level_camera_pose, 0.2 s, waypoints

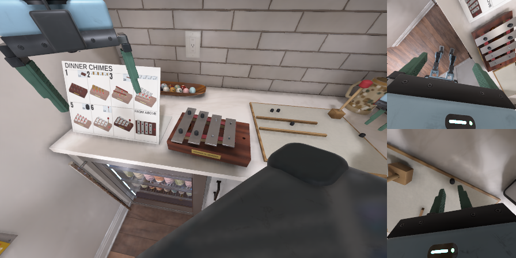R 739 356 383, -1 100 1, 50 2 -87, 30. L -166 120 211, 0 100 0, 86 0 51, 110. Base. Camera 438, 0 71 71, 100 0 0
R685589346499600501550502413030 L458530303500600500586500551110 B500500500

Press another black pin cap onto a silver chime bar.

R686591346500600501550501413030
